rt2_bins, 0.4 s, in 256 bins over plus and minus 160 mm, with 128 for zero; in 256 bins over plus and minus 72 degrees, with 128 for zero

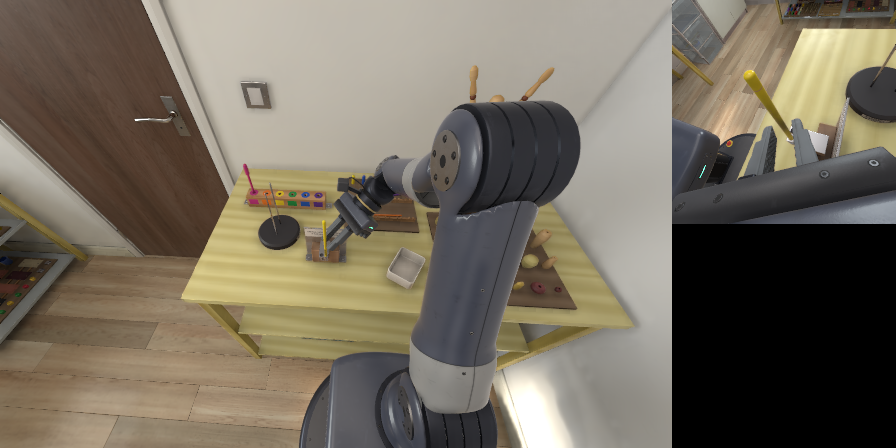R 391 201 148, -39 63 -67, 85 53 0, 22. Base. Head 4 50. Camera 18 159 662, 64 4 -77, 7 -100 0

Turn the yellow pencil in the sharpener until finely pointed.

0 129 134 154 93 104 199 204 128 128 128 128 128
